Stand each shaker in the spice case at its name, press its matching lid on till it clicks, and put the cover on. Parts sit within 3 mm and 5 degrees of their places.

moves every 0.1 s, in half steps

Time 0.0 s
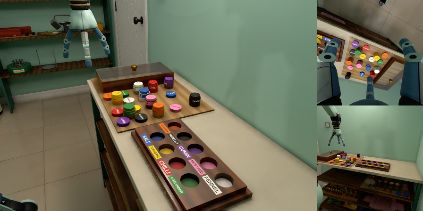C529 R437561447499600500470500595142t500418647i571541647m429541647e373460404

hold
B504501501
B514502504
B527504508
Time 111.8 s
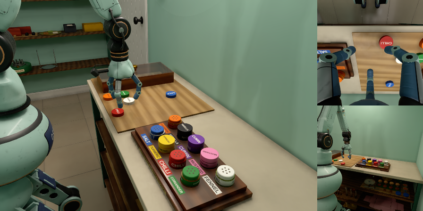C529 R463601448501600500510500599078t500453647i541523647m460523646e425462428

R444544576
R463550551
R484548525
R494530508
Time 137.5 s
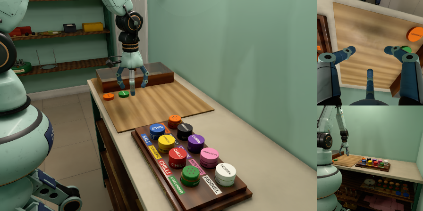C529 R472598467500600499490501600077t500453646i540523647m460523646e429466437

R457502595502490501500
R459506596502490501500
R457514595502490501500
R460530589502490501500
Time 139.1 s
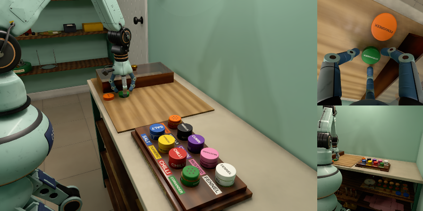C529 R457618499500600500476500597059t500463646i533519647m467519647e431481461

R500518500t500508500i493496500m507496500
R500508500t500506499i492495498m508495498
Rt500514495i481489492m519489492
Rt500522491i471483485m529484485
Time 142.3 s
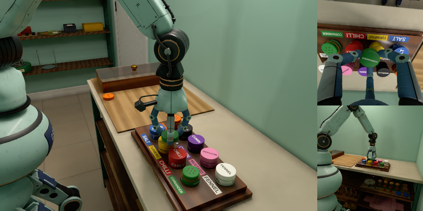C529 R506600390500600500503500600043t500470646i525515646m475514645e448475404

R541502404498508499500
R543502405500508500500
R542502407500506500500
R531504424498506499500
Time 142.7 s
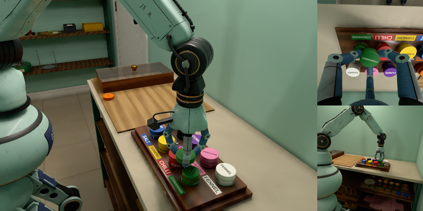C529 R516601367499600501509499600043t500470646i525515646m475514645e453482393

R522506449
R512504475
Rt500523490i474482485
hold
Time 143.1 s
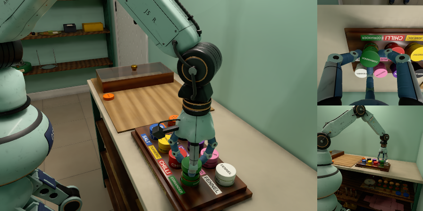C529 R518602362500600500510500600043t500470646i525514646m475514645e455486389

hold
R500508504
R501516507
R502518505
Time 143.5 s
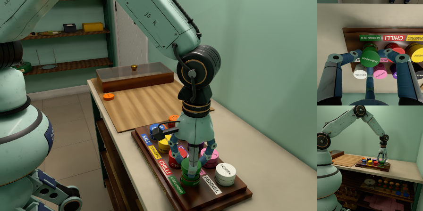C529 R518604363500600500510500600043t500470646i525514646m475514645e456487390

R501516503
R500514500
R500514500
R500510500
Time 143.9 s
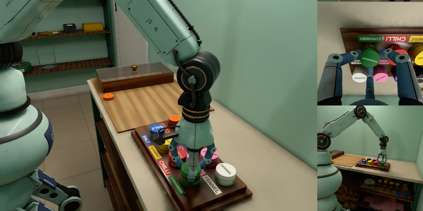C529 R518607363500600500510500600043t500470646i525514646m475514645e457488389

hold
hold
hold
R500510500
R500518500
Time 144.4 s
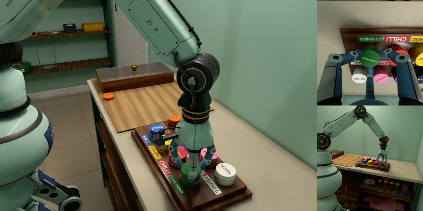C529 R518608363500600500510500600043t500470646i525514646m475514645e458489389

R500524500
R500528500m525483486
R500528500i472484484m528484485
hold
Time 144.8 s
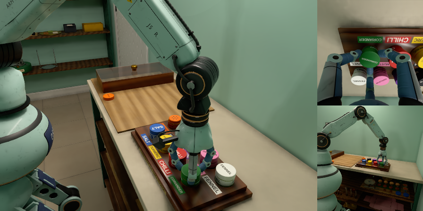C529 R518609363500600500510500600042t500470645i525514645m475514645e458490389

hold
hold
R500508500t500517494i479488491m521488491
R500496500t500506498i492495498m508495498
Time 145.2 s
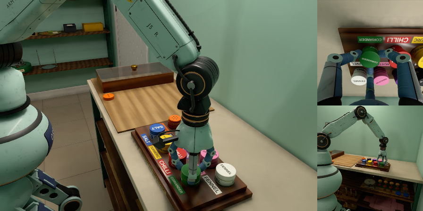C529 R518609363500600500510500600043t500470645i525515645m475515645e458490389

R500494500t500499500i501500500m499500500
R500494500t500497500i502501500m498501500
R500490500t500496500i503502500m497502500
R499482502t500485500i513508500m486508500
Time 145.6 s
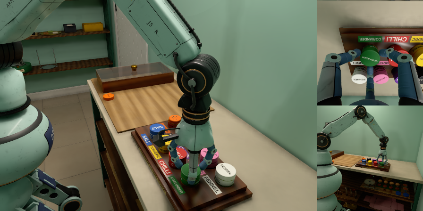C529 R518608363500600500510500600049t500466646i528516645m472516646e458489389

R490466517t500486501i513508501m486508501
R478454536t500490501i510506501m490506501
R464460563
R449476584
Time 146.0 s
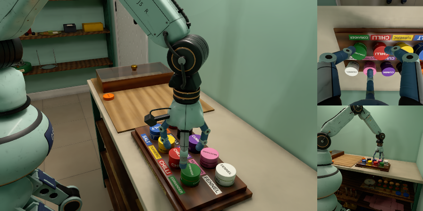C529 R512599373500600500510500600078t500453647i540523646m460523647e452481395

R445490593
R444496595
R445500593
R443500597
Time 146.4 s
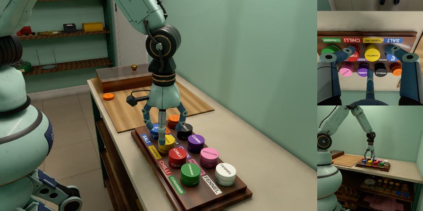C529 R500598394500600499510501599078t500453647i541524646m460523647e444472405

R444500595
R442500594
R444502595
R444500595
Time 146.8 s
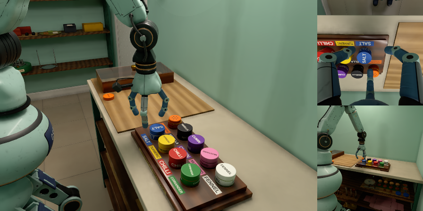C529 R487599415500600499510501599078t500453647i541524646m460523647e437466415

R443500597
R443500597
R441500596
R444500595
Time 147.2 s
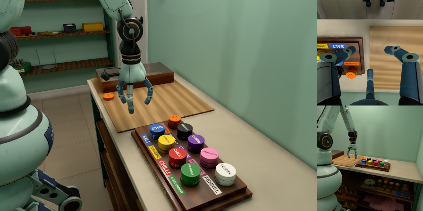C529 R474598436500600499510501599078t500453647i541524646m460523647e430463423

R444500595
R443500597
R444500595
R444500595504500502500
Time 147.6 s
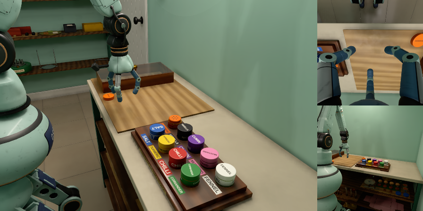C529 R462598456500600499510501599078t500453647i541524646m460523647e424462431

R444502595
R443502597
R445506598
R443512597
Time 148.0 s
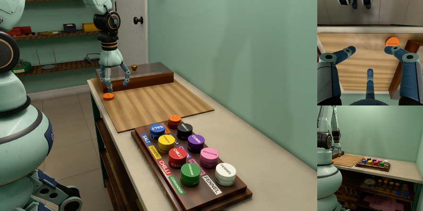C529 R450599477500600499510501600078t500453647i541524646m460523647e420463440

R447528590
R453544582
R469552556
R487548527
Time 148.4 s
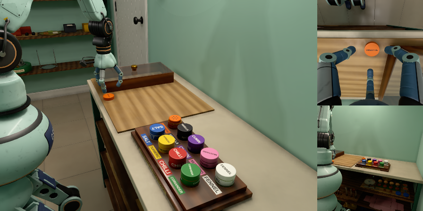C529 R441607491500600499510501600078t500453647i541524646m460524647e421469453

R496530509
hold
hold
hold
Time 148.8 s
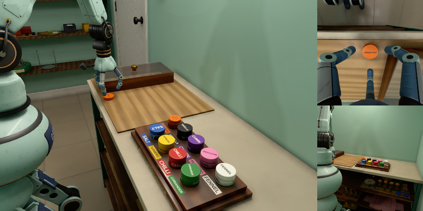C529 R440611492500600500510500600078t500453647i541524646m460524647e422472456

R503522499t500512500i490494500m510494500
R502540496
R501542498500502500500t500512500i490494500m510494500
R500532500t500512500i490494500m511493500
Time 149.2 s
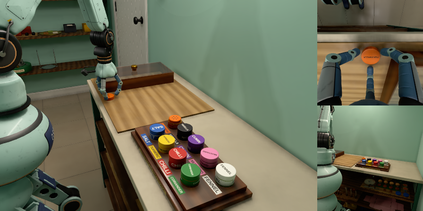C529 R441618492500600500511500599054t500466647i531518647m470518647e425476460

R500518500t500504499i496498499m504497499
R500506500t500512496i486492495m515491494
Rt500519492i476486489m524486488
Rt500525489i470483484m530483483
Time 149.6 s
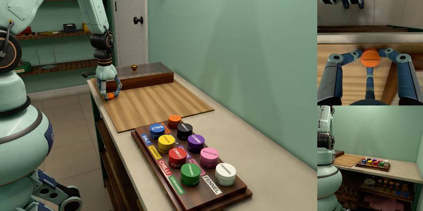C529 R441620492500600500511500599043t500471646i527515646m474514646e426477461

Rm529484484
Rt500523490
R501496498
R503480499
R504458495
